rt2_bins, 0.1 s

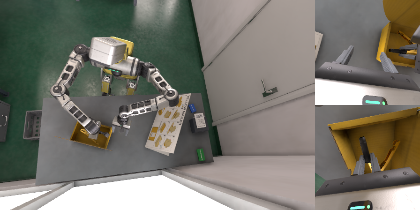R 508 -16 63, -1 -1 -100, 100 3 -1, 18. L 483 136 121, 47 -3 -88, -6 -100 0, 78. Base. Camera 630 198 1268, -32 12 -94, -18 96 19

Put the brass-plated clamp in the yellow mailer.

0 128 128 119 127 128 128 255 128 128 128 128 128 128 74 128 128 128
